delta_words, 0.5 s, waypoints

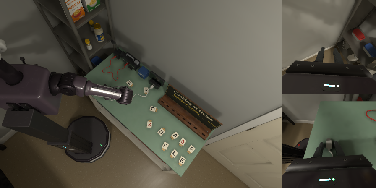R -297 1374 627, -62 70 37, 52 0 86, 37. L -890 1272 824, -20 72 66, 96 -1 30, 30. Base. Camera 1389, 2 91 41, 100 -2 0

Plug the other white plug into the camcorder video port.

R down 2 tipaway 0 close 37 L right 0 tipaway 0 B500500500
